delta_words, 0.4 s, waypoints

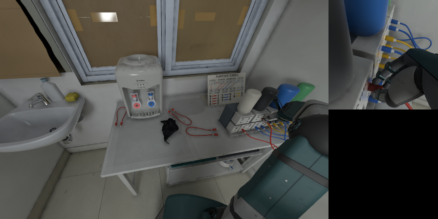R 650 516 478, -20 87 46, 98 19 6, 5, tips 14 36 124, 26 56 126, 4 57 126. Base. Camera 1397, 0 66 75, 100 0 0

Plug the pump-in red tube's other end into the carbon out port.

R right 2 up 14 near 5 open 21t501489500i496513500m500511499 B500500499
